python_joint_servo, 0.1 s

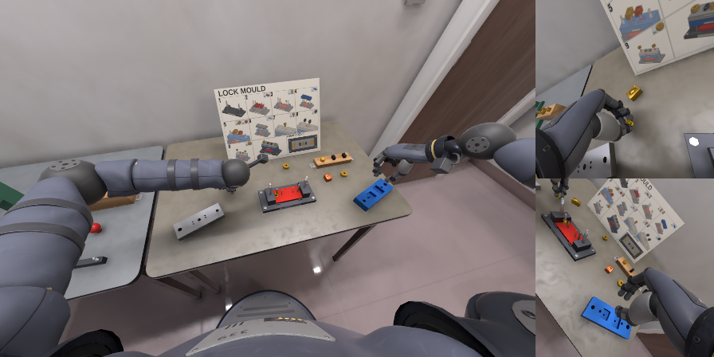R joints 50 92 -55 113 96 -49 -12, 460 -391 142, 0 0 -100, 86 51 0, 17, tips 15 31 125, 24 63 126, 6 63 125, -10 40 66, -21 40 59. L joints 77 26 -98 107 42 -98 118, 520 100 34, 0 0 -100, -82 -57 0, 1, tips 13 -39 125, 24 -57 127, 6 -54 125, -10 -40 61, -21 -39 56. Torso joints 599. Camera 127 -6 565, 63 -5 -77, -7 -100 0
right.servo_j([0.881, 1.598, -0.965, 1.976, 1.680, -0.847, -0.207])
right.gripper.move(0.017)
right.move_thumb(0.015, 0.031, 0.125)
right.move_index(0.024, 0.063, 0.126)
right.move_middle(0.006, 0.063, 0.125)
right.move_ring(-0.010, 0.040, 0.066)
right.move_little(-0.021, 0.040, 0.059)
left.servo_j([1.344, 0.457, -1.717, 1.860, 0.730, -1.703, 2.064])
left.gripper.move(0.001)
left.move_thumb(0.013, -0.039, 0.125)
left.move_index(0.024, -0.057, 0.127)
left.move_middle(0.006, -0.054, 0.125)
left.move_ring(-0.010, -0.040, 0.061)
left.move_little(-0.021, -0.039, 0.056)
torso.move(0.599)

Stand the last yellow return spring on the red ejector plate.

right.servo_j([0.881, 1.598, -0.966, 1.975, 1.682, -0.846, -0.209])
right.move_thumb(0.015, 0.030, 0.124)
right.move_ring(-0.010, 0.040, 0.065)
left.servo_j([1.387, 0.435, -1.663, 1.883, 0.788, -1.771, 2.050])
left.gripper.move(0.000)
left.move_thumb(0.016, -0.049, 0.122)
left.move_index(0.022, -0.049, 0.124)
left.move_middle(0.006, -0.051, 0.124)
left.move_ring(-0.010, -0.040, 0.059)
left.move_little(-0.021, -0.039, 0.054)
